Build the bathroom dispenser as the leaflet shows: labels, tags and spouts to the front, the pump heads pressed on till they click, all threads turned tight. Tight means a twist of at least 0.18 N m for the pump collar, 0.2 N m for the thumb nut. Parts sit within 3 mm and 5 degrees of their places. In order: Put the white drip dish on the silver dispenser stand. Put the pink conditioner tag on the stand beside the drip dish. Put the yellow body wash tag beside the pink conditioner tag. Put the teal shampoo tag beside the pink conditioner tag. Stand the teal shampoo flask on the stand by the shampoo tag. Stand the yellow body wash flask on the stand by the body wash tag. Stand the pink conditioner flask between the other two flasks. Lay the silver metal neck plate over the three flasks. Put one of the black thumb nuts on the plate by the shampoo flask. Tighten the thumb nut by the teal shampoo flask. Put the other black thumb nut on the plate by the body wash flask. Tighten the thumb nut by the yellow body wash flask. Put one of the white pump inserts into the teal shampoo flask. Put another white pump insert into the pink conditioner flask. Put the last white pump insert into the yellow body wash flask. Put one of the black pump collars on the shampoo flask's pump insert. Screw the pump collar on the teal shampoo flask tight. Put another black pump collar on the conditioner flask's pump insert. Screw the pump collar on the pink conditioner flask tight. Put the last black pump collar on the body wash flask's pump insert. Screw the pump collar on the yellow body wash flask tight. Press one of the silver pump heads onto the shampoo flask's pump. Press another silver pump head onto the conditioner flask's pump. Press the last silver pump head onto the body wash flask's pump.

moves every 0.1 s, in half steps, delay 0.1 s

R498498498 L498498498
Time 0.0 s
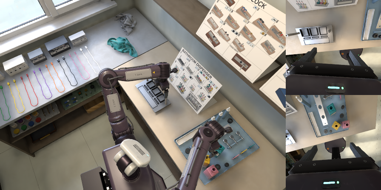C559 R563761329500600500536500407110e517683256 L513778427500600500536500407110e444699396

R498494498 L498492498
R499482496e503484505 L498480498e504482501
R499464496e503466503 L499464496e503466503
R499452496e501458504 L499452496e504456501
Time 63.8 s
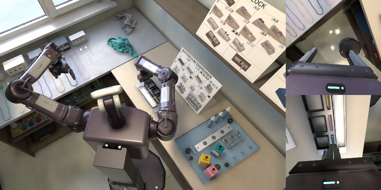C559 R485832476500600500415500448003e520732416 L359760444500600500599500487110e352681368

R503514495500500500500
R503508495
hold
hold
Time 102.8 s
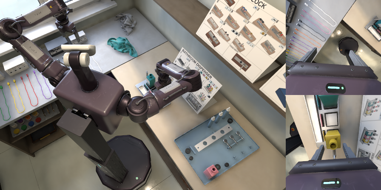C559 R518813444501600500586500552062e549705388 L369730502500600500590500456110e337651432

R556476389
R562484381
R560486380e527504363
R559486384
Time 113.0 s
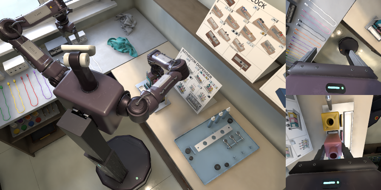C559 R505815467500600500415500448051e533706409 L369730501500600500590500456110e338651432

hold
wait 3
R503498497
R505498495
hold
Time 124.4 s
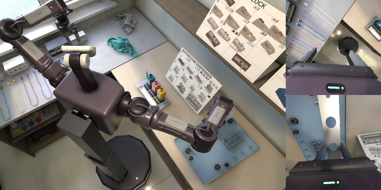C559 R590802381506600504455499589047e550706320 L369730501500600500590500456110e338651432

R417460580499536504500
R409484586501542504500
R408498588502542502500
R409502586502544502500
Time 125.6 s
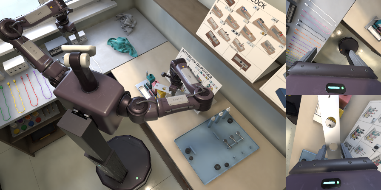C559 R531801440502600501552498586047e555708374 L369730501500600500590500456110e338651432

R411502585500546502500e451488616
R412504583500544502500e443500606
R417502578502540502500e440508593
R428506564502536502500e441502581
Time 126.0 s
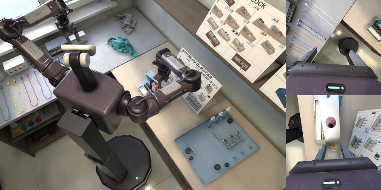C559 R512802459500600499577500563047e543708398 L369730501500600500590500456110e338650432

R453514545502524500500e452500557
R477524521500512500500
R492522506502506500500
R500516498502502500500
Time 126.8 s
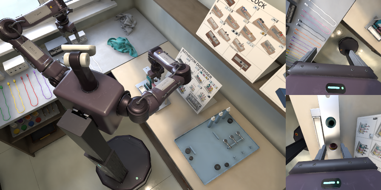C559 R505808467500600500585500553048e536710406 L369730501500600500590500456110e338650432

hold
hold
hold
hold
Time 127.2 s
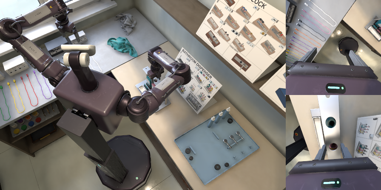C559 R505808467500600500585500553048e536710406 L369730501500600500590500456110e338650432

R503498497
R503500495
hold
hold
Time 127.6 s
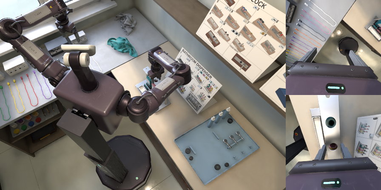C559 R505809466500600500585500553048e536710406 L369730501500600500590500456110e338650432

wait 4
R503504497
R503512497
R501514496
R501510496500502500500
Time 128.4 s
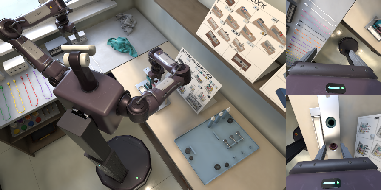C559 R505811466500600500585500553048e536712406 L369730501500600500590500456110e338650432

R503506497
hold
R501500496
hold
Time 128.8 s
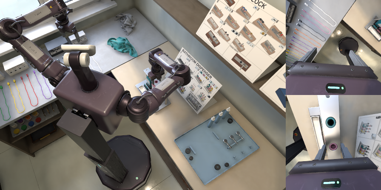C559 R506812466500600500585500552048e536712406 L369730501500600500590500456110e338650432

hold
hold
R500504498
R500508498
R501508496
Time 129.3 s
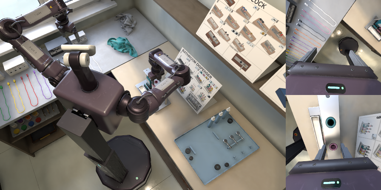C559 R506814466500600500585500552048e536713406 L369730501500600500590500456110e338650432

R501504496
hold
R500498498
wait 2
R501504496
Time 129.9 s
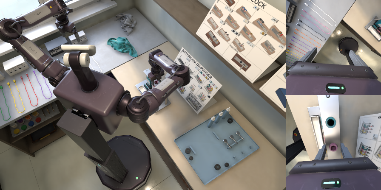C559 R506815466500600500585500552048e535713406 L369730501500600500590500456110e338650432

R503510497
R502510498
R500508498
R501506496
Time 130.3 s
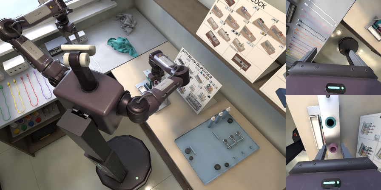C559 R506817466500600500585500552048e535715406 L369730501500600500590500456110e338650432

R501502496
hold
hold
R501500496500500500510
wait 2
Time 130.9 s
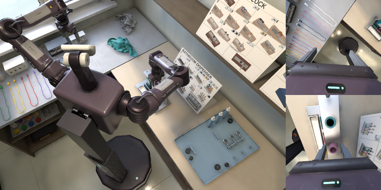C559 R506818466500600500585500552048e535715406 L369730501500600500590500456110e338650432

hold
hold
hold
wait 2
R500482498
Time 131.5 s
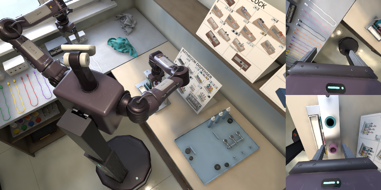C559 R506818466500600500585500552058e535715406 L369730501500600500590500456110e338650432

R500458498
R501426496e508458500
R501400496e509428498
R501390496e503410497
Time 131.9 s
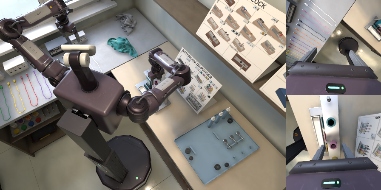C559 R506806466500600500585500552058e537705405 L369730501500600500590500456110e338651432

R501394496e495412497
R501416496e490430498
R500442498e492456498
R502462498e494474499
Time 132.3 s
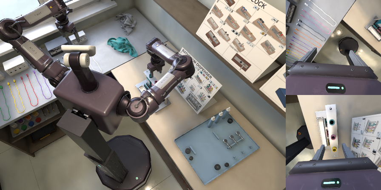C559 R505785466500600500585500552058e537690403 L369730501500600500590500456110e338651432

R503476497e494482501
R501486496e494484501
R498492498e491486504
Re493492505
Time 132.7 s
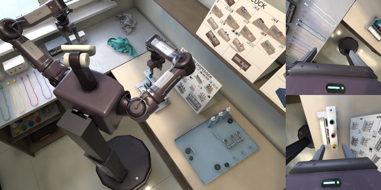C559 R506780466500600500585500552058e536685403 L369730501500600500590500456110e338651432

hold
hold
hold
R501502496 L503502497
R501514496e497518503 L501514496e507514506
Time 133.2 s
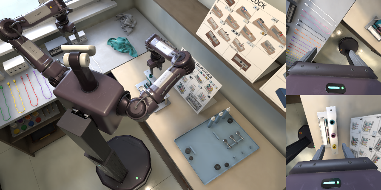C559 R506780466500600500585500552058e536685403 L369730501500600500590500456110e338651432

R501530496e497534503 L501528496e507532506
R501542496e497546503 L501540496e505542507
R500550498e497548505 L501550496e500544508
R502548498e497546505 L501548496e502544509
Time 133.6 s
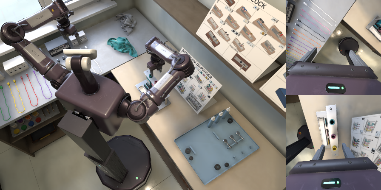C559 R506788466500600500585500552058e536694403 L369738501500600500590500456110e337659432

R500540498e497544503 L501540496e505542507
R501538496e497544503 L501538496e505540507
R501536496e497540503 L501536496e505538505
R501534496e497538503 L501534496e507538506
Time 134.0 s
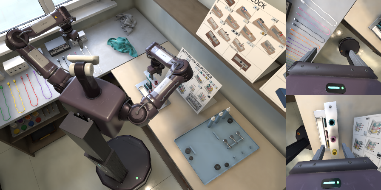C559 R506798466500600500585500552058e536703403 L369748501500600500590500456110e337669432

R501528496e498536502 L501526496e509536504
R501516496e498524502 L501514496e509522504
R500502498
hold
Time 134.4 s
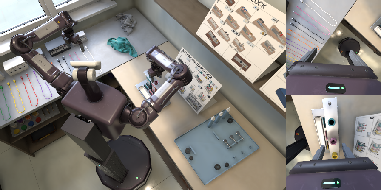C559 R506803466500600500585500552058e536708403 L369753501500600500590500456110e338674432

hold
hold
R508504481500492500481
R517506463500484500500
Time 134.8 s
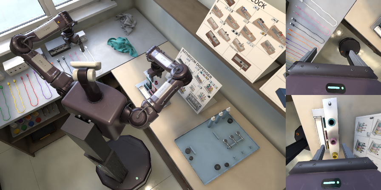C559 R506803466500600500585500553058e537708402 L369753501500600500590500456110e338674432

R529508433500474500500
R542512405500462500500
R547516390500456500500
R549518384500452500500e548496406
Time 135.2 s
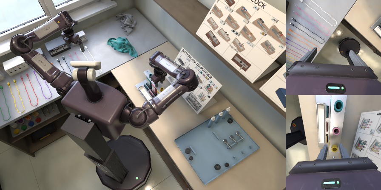C559 R513806449500600500570500572039e547708386 L369753501500600500590500456110e338674432

R549516384500452500500
R549518384500452500500
R549520382498452500500e533538378
R551520382498452500500e524556366
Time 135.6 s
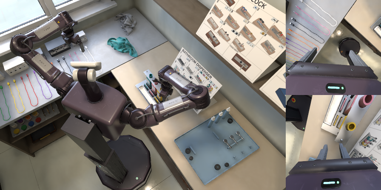C559 R523810423500600501539499592039e556712360 L369753501500600500590500456110e338674432

R551524384500450500500e508568356
R547526383500450500500e488578354
R544528385498452500500
R546528385498452500500e447556363 Le507500506
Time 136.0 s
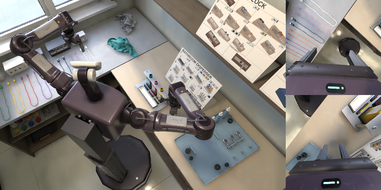C559 R534815398500600501502499600039e552728326 L369753501500600500590500456110e338674432

R548528386500452500500e432528372
R549530384500452498500e428490394
R548532386500452498500e433462413
R550532386498452498500e435460432
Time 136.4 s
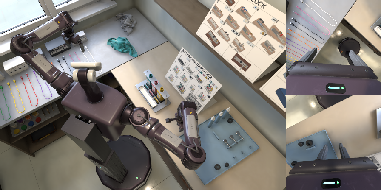C559 R544822372499600501465499594039e536728301 L369753501500600500590500456110e338674432

R550532388500452498500
R547534390500452500500
R542532395500454500500
R537528408500460498500
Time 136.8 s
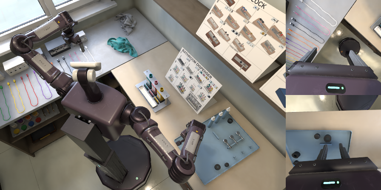C559 R555830347499600500434500575039e524721291 L369753501500600500590500456110e338673432

R524530438500474498500e487496493
R512532466500486500500e502506500
R505528487e511508507
R500520498500498500500e511508507
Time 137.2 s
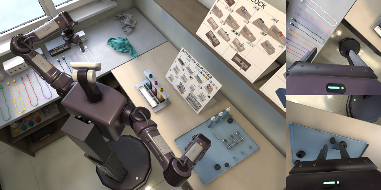C559 R559837335500600500422500563039e523721291 L369753501500600500590500456110e338674432

R498510500
R498504500
hold
hold
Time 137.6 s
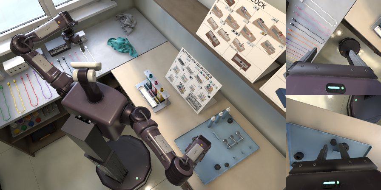C559 R559839335499600500422500562039e524722291 L369753501500600500590500456110e338674432

hold
hold
R498500498
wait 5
R498498500
R496498501
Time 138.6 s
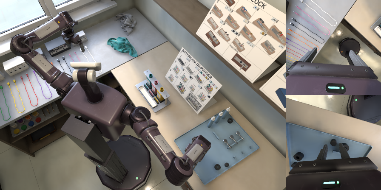C559 R559839335500600500422500562039e524722291 L369753501500600500590500456110e338674432

R496500501
hold
hold
hold
R498512500
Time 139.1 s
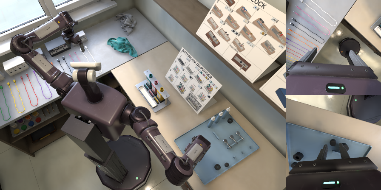C559 R559840335500600500422500562039e524722291 L369753501500600500590500456110e338674432

R497524497
R497528497
R498528500
R498522498
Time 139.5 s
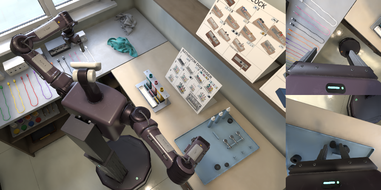C559 R559845335499600500422500562039e527723293 L369753501500600500590500456110e338674432

R498516498
R498508500
R498504500
hold
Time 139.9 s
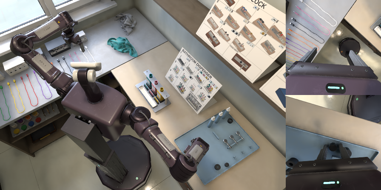C559 R559848335499600500422500562039e529724294 L369753501500600500590500456110e338674432

hold
R498498500500500498462
hold
hold
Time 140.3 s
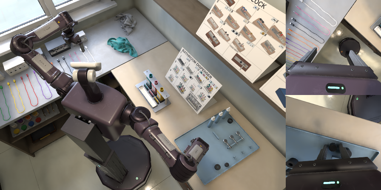C559 R559848335500600500422500562039e528724294 L369753501500600500590500456110e338674432

hold
hold
hold
hold
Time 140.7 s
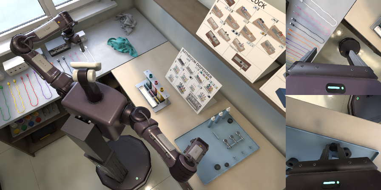C559 R559848335500600500422500563025e528724294 L369753501500600500590500456110e338674432

hold
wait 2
R498482498e491500494
R497466503500496500500e481494485
R483454531500478500500e491492494
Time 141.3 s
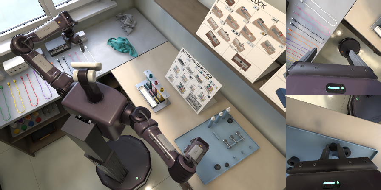C559 R558845335500600500421500561025e526723292 L369753501500600500590500456110e338674432

R469448563500458500500e507488506
R458452589498442500500e526498520
R450460604498432500500e545508537
R449464609500428502500e557514550
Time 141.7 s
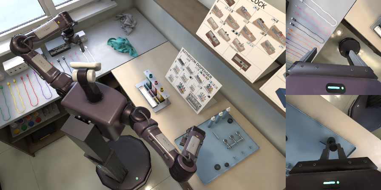C559 R550834354501600500403501524025e531723296 L369753501500600500590500456110e338674432

R449464609500428502500e559518558
R449464607500428500500
R448464605500428500500
R447462607500430500500
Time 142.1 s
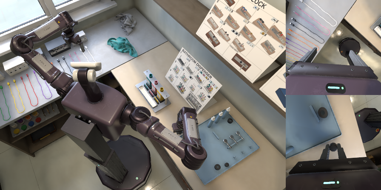C559 R539826379501600500405500468025e545727312 L369753501500600500590500456110e338674432

R449462609500430500500
R449464609500428502500
R449464607500428502500
R447462607502430500500e522494638 L498498498
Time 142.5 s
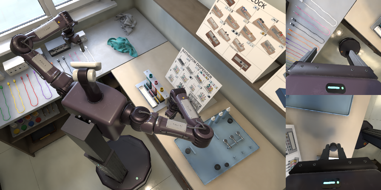C559 R528818404500600500437500422025e556731339 L369753501500600500590500456110e338674432

R445462607502430500500e509464641 Le503500505
R447462607502430500500e490442643
R449464607500432500500e476426636
R449468607500436500500e456420632
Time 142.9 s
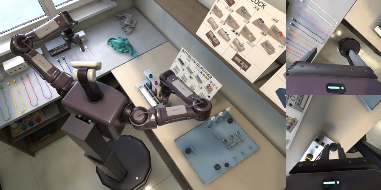C559 R517810429500600500486500401025e555719370 L369753501500600500590500456110e338674432

R449472607502444500500e445436619
R449476609502452500500
R448480611502460500500
R447486609502470500500e420482599
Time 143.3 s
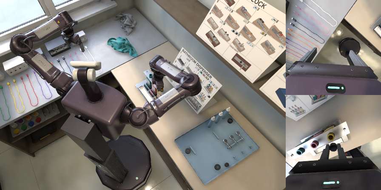C559 R506805454500600500525500403025e542710395 L369753501500600500590500456110e338674432

R447492609500478500500e410480592
R448494611502484500500e405500587
R449496609502488500500e398514580
R453498600502492500500
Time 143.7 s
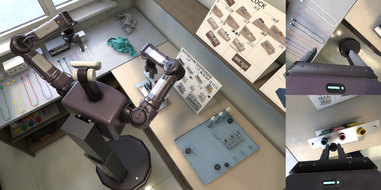C559 R495804480500600499538499407025e521708415 L369753501500600500590500456110e338674432

R460500587502494500500
R470512559502496500500
R485522531
R498524510
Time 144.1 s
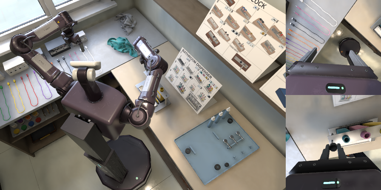C559 R488807495500600499541499409025e505714424 L369753501500600500590500456110e338674432

R502518498502500500500
R503512495
R501506494
R501502496
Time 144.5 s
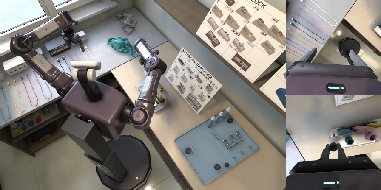C559 R488810495500600500541500409025e505716424 L369753501500600500590500456110e338674432

R501500496
hold
hold
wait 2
R501498494
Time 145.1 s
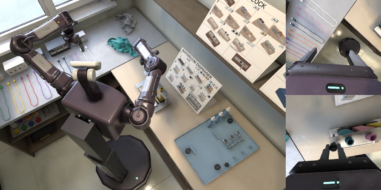C559 R488810495500600500541500409025e505716424 L369753501500600500590500456110e338674432

R504498493
R503498495
hold
hold
hold
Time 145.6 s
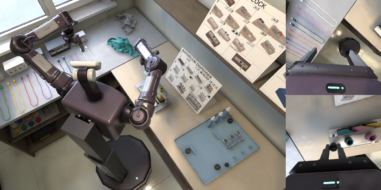C559 R488810495500600500541500409025e505716424 L369753501500600500590500456110e338674432

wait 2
R499506494
R499514494
R499514496
R499512496
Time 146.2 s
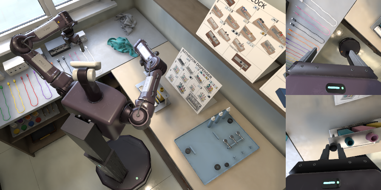C559 R488812494500600500541500409025e505717424 L369753501500600500590500456110e338674432

R501508496
R501504496
hold
hold
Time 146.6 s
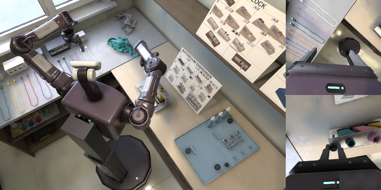C559 R488814494500600500541500409025e505718425 L369753501500600500590500456110e338674432

hold
R501500496
R501504496
R501506494
hold
R501500494
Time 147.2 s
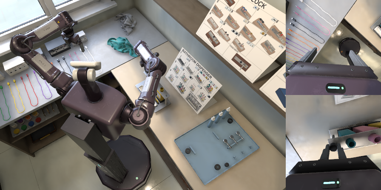C559 R488815494500600500541500409025e505718425 L369753501500600500590500456110e338674432

hold
hold
R501500494500542500500
R501500496500586500500
R501500494500598500500
